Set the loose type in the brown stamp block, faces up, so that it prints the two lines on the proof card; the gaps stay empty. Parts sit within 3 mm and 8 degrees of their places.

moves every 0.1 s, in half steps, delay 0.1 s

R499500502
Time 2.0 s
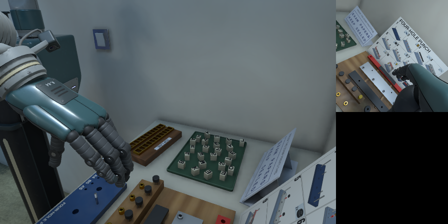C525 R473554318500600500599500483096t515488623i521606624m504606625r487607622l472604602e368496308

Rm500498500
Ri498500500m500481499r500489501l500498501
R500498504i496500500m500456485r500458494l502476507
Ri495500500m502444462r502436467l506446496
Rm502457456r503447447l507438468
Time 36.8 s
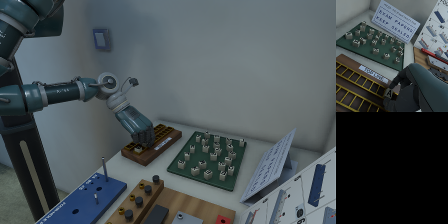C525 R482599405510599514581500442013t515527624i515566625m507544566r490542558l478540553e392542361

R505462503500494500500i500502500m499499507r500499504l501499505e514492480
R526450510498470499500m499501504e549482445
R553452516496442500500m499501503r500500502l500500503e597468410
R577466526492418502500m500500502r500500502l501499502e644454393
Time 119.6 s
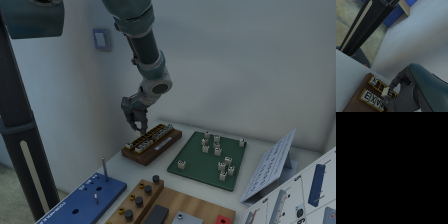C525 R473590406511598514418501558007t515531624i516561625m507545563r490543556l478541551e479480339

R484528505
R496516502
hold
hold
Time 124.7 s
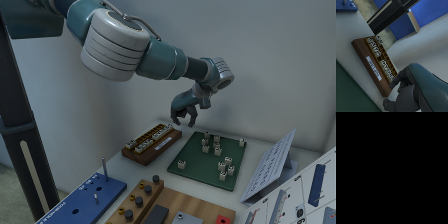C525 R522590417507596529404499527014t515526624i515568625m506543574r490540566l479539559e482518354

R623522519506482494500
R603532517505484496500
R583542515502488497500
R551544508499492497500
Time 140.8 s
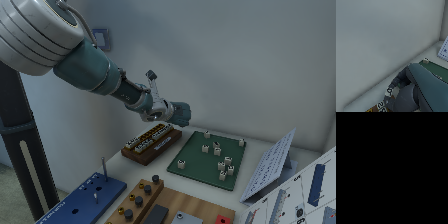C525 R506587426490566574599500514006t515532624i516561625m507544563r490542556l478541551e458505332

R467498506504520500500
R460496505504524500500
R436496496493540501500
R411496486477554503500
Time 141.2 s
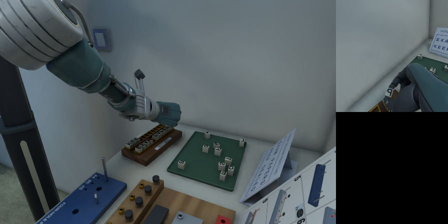C525 R499586426503566575600499496006t515532624i516561625m507545563r490542556l478541551e457504331

R397502474466564508500
R397510462458568513500e400582503
R406520456461564517500
R432530462474544513500
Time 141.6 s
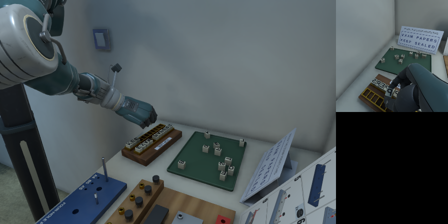C525 R478589416526585545586500449006t515532624i516561625m507544563r490542556l478541551e441517331

R464534475490524506500
R489532487497510501500
R499522497
R501510503
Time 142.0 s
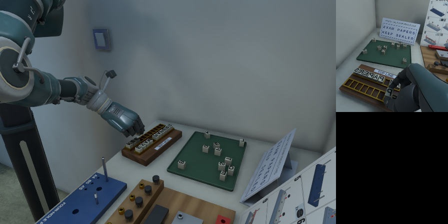C525 R475594413528587541582500443006t515532624i516561625m507544563r490542556l478541551e434522333

hold
hold
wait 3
R502500504t502512497r499501499
hold
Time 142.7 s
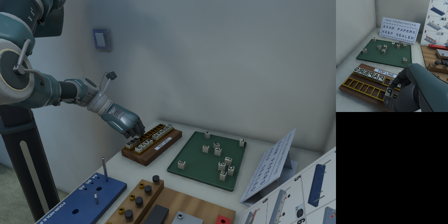C525 R476594413528587541582500443006t516531624i516561625m507544563r490542556l478541551e434522333

hold
hold
R501504503493504492500
R500508504490506485500
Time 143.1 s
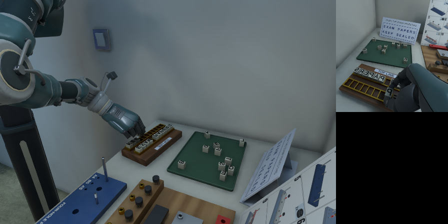C525 R476595413530587540582498443006t516532624i516561625m507544563r489543556l478541551e433523334

R497512505491504488500
R498514503
R502516501
R502514501
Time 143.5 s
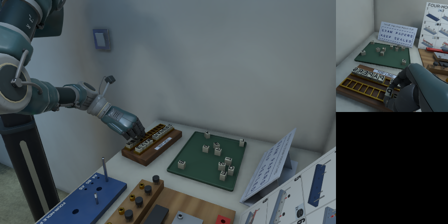C525 R476597413536586536581491441006t516532624i516561625m507544563r489543556l478541551e429528337

R502512501
R501510503
R501510503
R499510502
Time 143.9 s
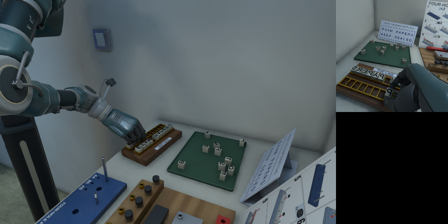C525 R476599413536586536581491442006t516531624i516561625m507544563r489543556l478541551e429528337

R499508502500500500500
hold
hold
R502502501
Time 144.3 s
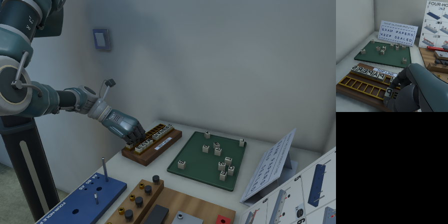C525 R476599413536586536581491442007t516531624i516561625m507544563r489543556l478541551e429528337

R502496501
R501494503
R499494502
hold
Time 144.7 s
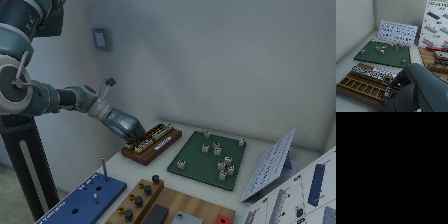C525 R476598413536586536581491442007t516531624i516561625m507544563r489543556l478541551e429528337

R499498502
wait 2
R501498503503498506500
R499496502507496511500
R500498500
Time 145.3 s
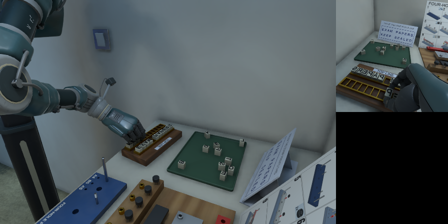C525 R476598414533586538581494442007t516531624i516561625m507544563r489543556l478541551e431526336

R500502500502498504500
R502506501
R502510501
R501510503
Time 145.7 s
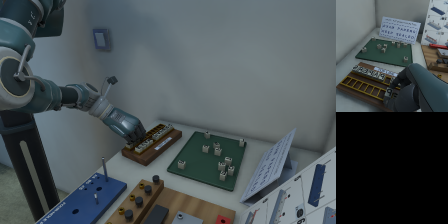C525 R476599413530587540582497443007t516531624i516561625m507544563r489543556l478541551e432525335

R499508502
hold
R499506502
hold
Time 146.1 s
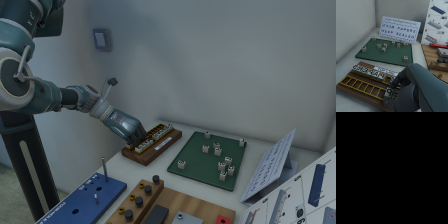C525 R476599413531586540582497443007t516531624i516561625m507544563r489543556l478541551e432525335

hold
R499500502
R499496502
R499494502
hold
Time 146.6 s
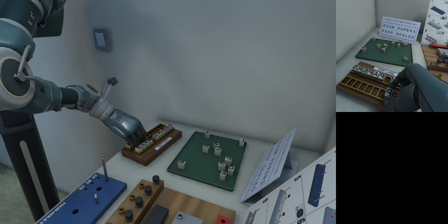C525 R476599413530587540582497443007t516531624i516561625m507544563r489543556l478541551e432525335

R498496503
hold
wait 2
R499498502
hold
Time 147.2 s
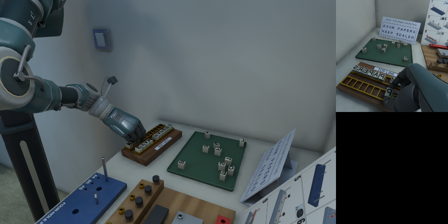C525 R476598413530587540582497443007t516531624i516561625m507544563r489543556l478541551e432525335

R499500502500498500500
R499504502
R499506502
R502508501
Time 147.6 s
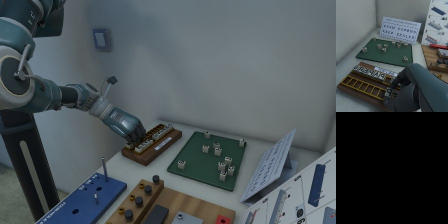C525 R476598413530587540583497444007t516531624i516561625m507544563r489543556l478541551e432525335

R502508501t500514496i501490497
R499508502
hold
hold
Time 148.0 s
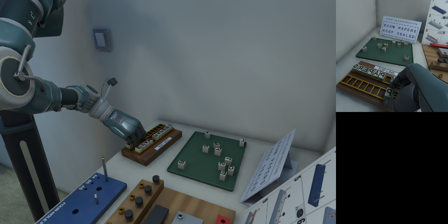C525 R476600413530587540583498444006t516531624i515561625m507544563r489543556l478541551e432525335

hold
R501504503
R501506503t500510497i501492497
Rt500503499i500497499
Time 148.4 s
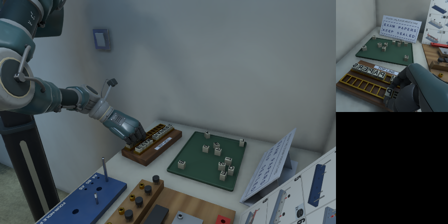C525 R476600414530586540583497444006t516531624i515561625m507544563r489543556l478541551e432526335

Rt500499500i500501500
Rt500499500i500501500
Rt500498500i500502500
Rt500498500i500502500
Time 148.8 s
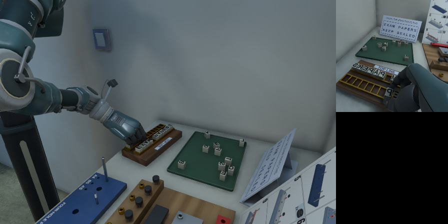C525 R476601413530586540583497444009t516530624i515563625m507544563r489543556l478541551e432526335

Rt500496500i500504500
hold
Rt500498500
hold
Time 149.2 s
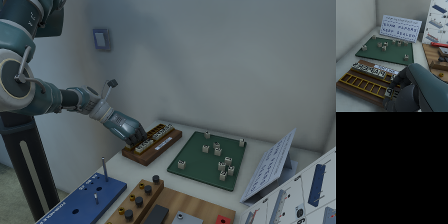C525 R476601413530587540583497444014t516526624i515566625m507544563r489543556l478541551e431526336

R501496503
R501480503
R508460507500496500500m500500502r500499501l500499501
R533452519503470499500m500499506r500499502l501498503
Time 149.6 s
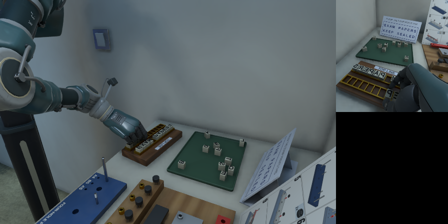C525 R477597414530587540583497444015t516526624i515567625m507544564r490543556l478541551e433524335

R565456532506438497500t499500500m500498507r500498506l500498505
R592468536512414495500m499499507r500499504
R600480534518408496500m499500505
R586490523513418501500r501498503l500501503
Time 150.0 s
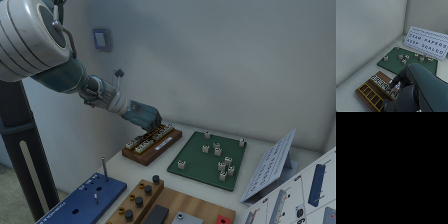C525 R492590421507582557600497492014t515526624i515567625m506543572r490541561l478539556e460502331

R567494512506434501500r501498503e574432519
R557494509503446502500m500501502r500499503
R554496510502448501500r500501503l501499502
R553500505497450498500e431584488
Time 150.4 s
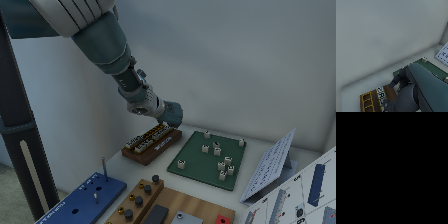C525 R504589424480579557594498534015t515526624i516568625m506544574r490539564l478540558e468495334

R552502497491452495500l501500501e434602499
R548498500491452495500l500500501e471588518
R550496505491448492500e505576535
R564496502485434482500e523588557
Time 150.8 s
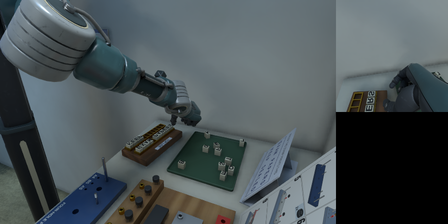C525 R514590423466584543577498564015t515526624i516568625m506544574r490540566l478539560e461512336

R578500496477418471500e537602581
R581502486474412460500e554582588
R575508478478412453500
R570512466486412448500
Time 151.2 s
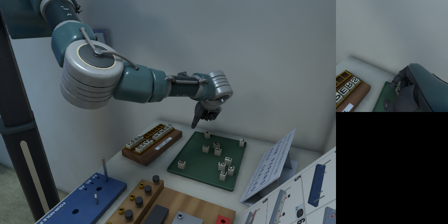C525 R531592419474596510529498596015t515526624i516568625m506544574r490540566l478539560e471528352

R565518459493414448500
R554526457498428460500
R540534463500448475500
R523536476501470489500
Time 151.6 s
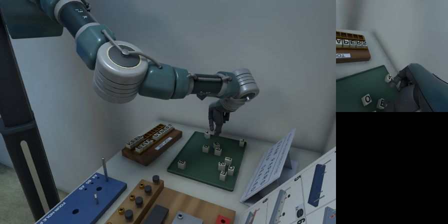C525 R543597411499600500479500598015t515526624i516568625m506544574r490540566l478539560e479529361

R508530491
R498516499
hold
hold
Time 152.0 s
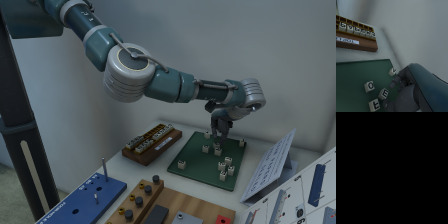C525 R545602409500600500474500597015t515526624i516568625m506544574r490540566l478539560e481530364

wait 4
R496496500
hold
hold
hold
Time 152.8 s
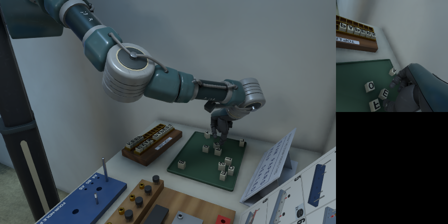C525 R545602409500600500474500597015t515526624i516568625m506544574r490540566l478539560e481530364

R498506503
R501516507
R501522507
R498522503
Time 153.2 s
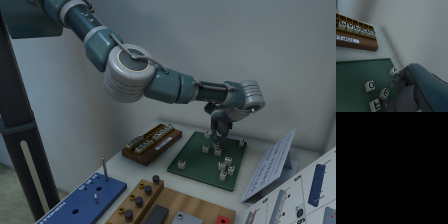C525 R545605410500600500474500597015t515526624i516568625m506544574r490540566l478539560e481531366

R497516501
R498510499t500502500i499499500
R497504501t500505500i500497500
hold
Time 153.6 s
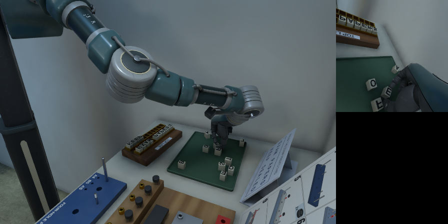C525 R545607410500600500474500597013t515527624i515567625m506544574r490540566l478539560e482532368

Rt500504500i500496500
Rt500504500i500496500
hold
Rt500501500i500499500
Rt500505498i500495498m500500499r500500499l501500499
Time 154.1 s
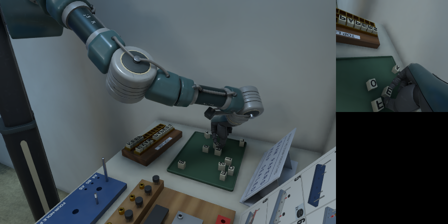C525 R545607410500600500474500597008t515531625i515564626m506544574r490540566l478539560e482532368

Rt501510497i502490497m500500497r500500497l501500497
Rt501512496i502488496
R497494501m500500497r500500497
R497476501m500500497r500500497l501500497
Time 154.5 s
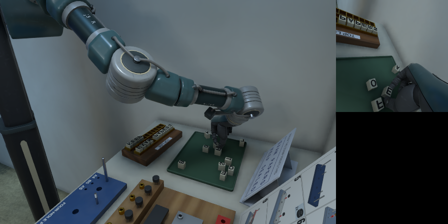C525 R545607410500600500474500597006t515532624i516562625m506544571r491540563l479539557e482532368

R493454501m500500497
R471430507500492500500m500500497r500500497
R442418513500482500500m500500497r499500497l500500498
R407428523500470500500
